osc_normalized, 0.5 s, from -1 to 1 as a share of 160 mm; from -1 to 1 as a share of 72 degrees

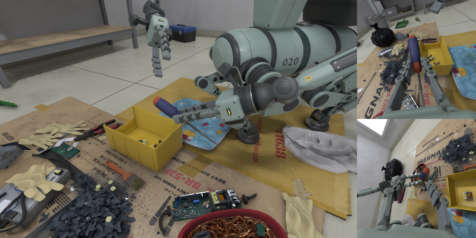R 520 159 368, 4 88 -48, 32 -47 -83, 60. L 488 283 260, 75 -50 -43, -57 -82 -5, 23. Camera 580 699 530, -16 -82 -55, -98 21 -3

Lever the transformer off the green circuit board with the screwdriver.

[-0.001, 0.084, -0.015, 0.002, 0.007, 0.001, -0.03, -0.017, -0.032, 0.279, -0.010, -0.080, -0.119, 0.99]
